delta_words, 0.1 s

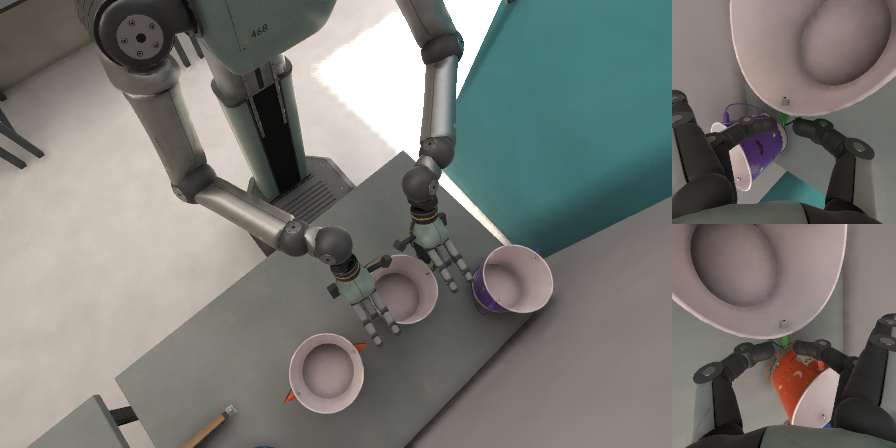R 70 896 116, 35 85 -40, 39 -52 -76, 19, tips 0 -19 129, 23 101 131, 0 17 131, -23 101 131. L 232 897 216, 25 78 -58, -46 62 63, 16, tips 0 18 128, 23 -102 130, 0 -15 129, -23 -102 130. Base. Camera 1029, -1 94 34, 100 1 0

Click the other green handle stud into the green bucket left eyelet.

R left 19 up 25 away 13 tipaway 0 close 1t500499500i500502498m500501500r500502498 L left 6 up 24 away 24 tipaway 0 close 5t500499499i500501500m500502500r500501501 B500500500
